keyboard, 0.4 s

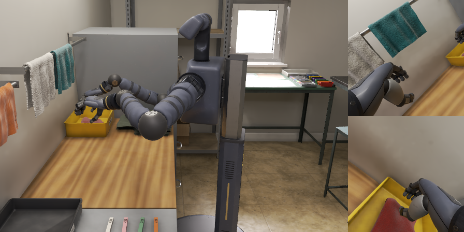R -473 595 1803, -27 96 0, -96 -27 -7, 29, tips 15 24 124, 21 69 125, 4 68 125, -13 69 121, -27 71 109. L -370 490 1386, -53 83 19, 78 56 -27, 44, tips 15 -17 124, 21 -76 125, 4 -77 126, -13 -77 122, -28 -79 109. Base. Camera 731, 0 33 94, 100 -1 0

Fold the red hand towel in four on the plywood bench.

R> d9 f1 w1 i2 q14 l2 z3 index 0 2 0 middle 0 1 0 ring 0 1 0 little 0 1 0 L> x1
